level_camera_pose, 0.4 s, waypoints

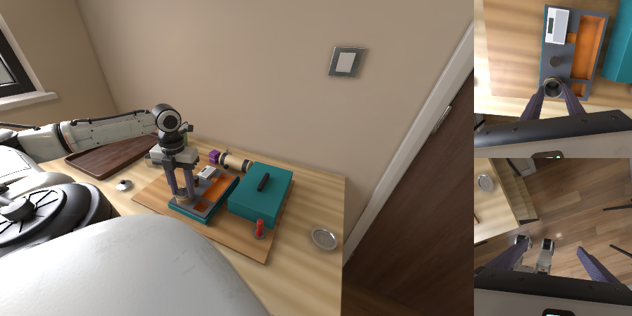R 309 275 -63, 0 100 0, 58 0 -81, 128. L -179 441 446, 0 100 0, 98 0 -21, 46. Base. Head 54 34. Camera 1277, 0 57 82, 100 0 0
R577569234500600500558500419128 L455610362500600500598500479046 B500500500 E500500

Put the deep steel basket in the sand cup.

L455610362500600500598500479062 E499500
